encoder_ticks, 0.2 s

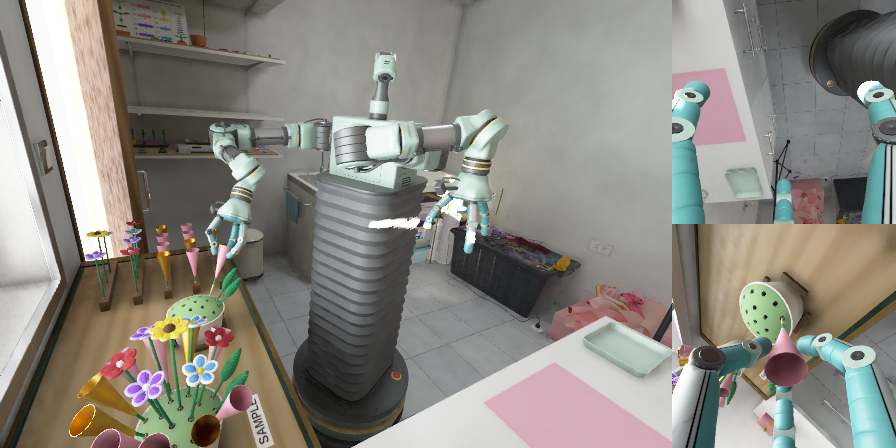R joints 87 37 -103 113 -149 73 89, 567 -117 191, 51 18 -84, -81 42 -41, 29, tips 0 -22 146, 20 11 146, -19 11 146. L joints 94 -11 72 139 30 124 97, 254 401 325, 0 0 -100, 0 -100 0, 142, tips 0 82 147, 71 -41 147, -71 -41 147. Torso joints 452. Base. Camera 1004 574 591, -75 -55 -36, -61 79 8
3039,2473,880,3328,349,2878,3065,29,0,-22,146,20,11,146,-19,11,146,3112,1922,2867,3634,2394,3454,3149,142,0,82,147,71,-41,147,-71,-41,147,452,0,0,2048

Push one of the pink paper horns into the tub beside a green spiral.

3039,2473,880,3328,349,2878,3065,34,0,-26,146,22,13,146,-22,12,146,3112,1922,2867,3634,2394,3454,3149,142,0,82,147,71,-41,147,-71,-41,147,452,0,0,2048
